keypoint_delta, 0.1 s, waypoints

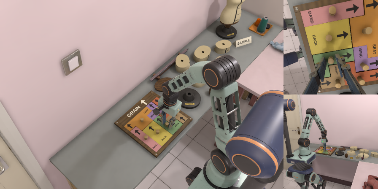R 134 1242 808, 0 100 0, -79 0 61, 31. Base. Camera 1284, 0 78 62, 100 0 0

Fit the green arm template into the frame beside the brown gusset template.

R501473499498500500498499500 B500499500
